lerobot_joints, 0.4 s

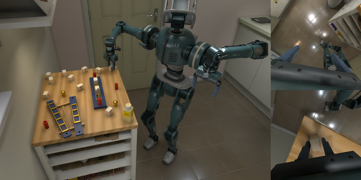R joints 103 98 -108 131 -94 88 -155, 288 -389 1012, 0 0 -100, -14 99 0, 39. L joints 14 116 5 119 122 -94 28, 309 382 1209, 0 0 -100, 0 -100 0, 110. Torso joints 471. Base. Camera 1179 680 1845, -59 -53 -61, -68 73 2
{"right_j1.pos": 103.2, "right_j2.pos": 98.0, "right_j3.pos": -107.9, "right_j4.pos": 131.0, "right_j5.pos": -94.3, "right_j6.pos": 87.6, "right_j7.pos": -154.6, "right_grip.pos": 36, "left_j1.pos": 13.7, "left_j2.pos": 116.2, "left_j3.pos": 5.1, "left_j4.pos": 118.7, "left_j5.pos": 121.9, "left_j6.pos": -94.0, "left_j7.pos": 27.8, "left_grip.pos": 100, "t1.pos": 471.2, "forward.pos": 0.0, "left.pos": 0.0, "turn_left.pos": 0.0}

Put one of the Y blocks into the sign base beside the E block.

{"right_j1.pos": 103.2, "right_j2.pos": 97.9, "right_j3.pos": -107.9, "right_j4.pos": 131.0, "right_j5.pos": -94.3, "right_j6.pos": 87.6, "right_j7.pos": -154.6, "right_grip.pos": 0, "left_j1.pos": 13.7, "left_j2.pos": 116.2, "left_j3.pos": 5.1, "left_j4.pos": 118.7, "left_j5.pos": 121.9, "left_j6.pos": -94.0, "left_j7.pos": 27.8, "left_grip.pos": 100, "t1.pos": 471.2, "forward.pos": 0.0, "left.pos": 0.0, "turn_left.pos": 0.0}
